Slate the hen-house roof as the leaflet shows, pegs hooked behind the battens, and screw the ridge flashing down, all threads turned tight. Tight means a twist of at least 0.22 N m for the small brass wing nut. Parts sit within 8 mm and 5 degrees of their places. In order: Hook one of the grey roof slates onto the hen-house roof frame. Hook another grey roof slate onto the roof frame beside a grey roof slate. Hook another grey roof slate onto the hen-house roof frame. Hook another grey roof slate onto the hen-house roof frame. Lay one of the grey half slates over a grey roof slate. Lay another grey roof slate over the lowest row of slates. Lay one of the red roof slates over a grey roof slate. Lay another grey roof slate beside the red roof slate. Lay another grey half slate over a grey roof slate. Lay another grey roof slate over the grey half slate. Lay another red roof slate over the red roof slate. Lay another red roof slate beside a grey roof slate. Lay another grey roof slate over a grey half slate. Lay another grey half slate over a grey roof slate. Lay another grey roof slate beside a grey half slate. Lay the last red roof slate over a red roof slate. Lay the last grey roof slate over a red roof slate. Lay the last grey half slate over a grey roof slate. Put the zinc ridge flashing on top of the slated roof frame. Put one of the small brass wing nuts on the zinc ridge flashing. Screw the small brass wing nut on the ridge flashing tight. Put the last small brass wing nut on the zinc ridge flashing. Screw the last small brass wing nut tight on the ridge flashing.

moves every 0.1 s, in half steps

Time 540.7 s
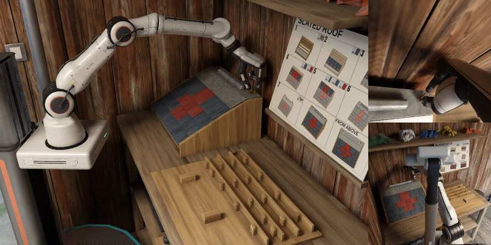C528 R571674657503600499600497491003t521549677i523584678m509562605r486557594l470556584e438598621

R497496494502472500500
R497496494502478500500
R499498496502486500500
hold
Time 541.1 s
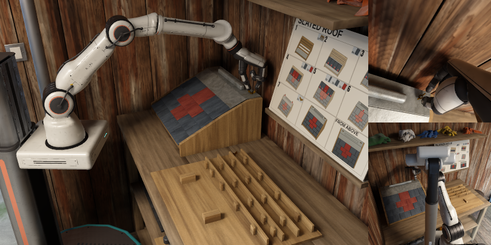C528 R571674657503600500600497508004t521548677i523585678m509562605r486557594l470556584e438596619

R498498498
hold
hold
R496496501500492498500
R494496501497482496500
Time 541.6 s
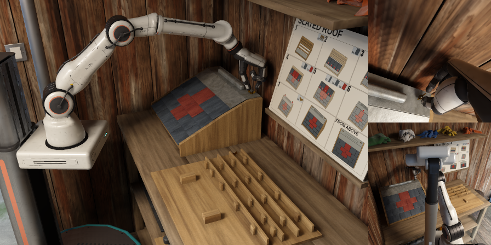C528 R571674657503600500599497511004t521548677i523585678m509562605r486557594l470556584e438596618

R494498501497474494500
R494498503497468492500
R494496503497466492500
R496496503497468492500
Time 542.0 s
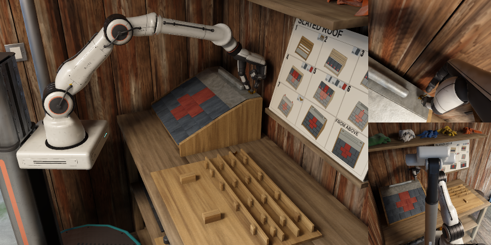C528 R570674658508600498594493534004t521548677i523585678m509562605r486557594l470556584e437594616

R496496503497474494500
R496498501499480496500
R498498498500490498500
hold
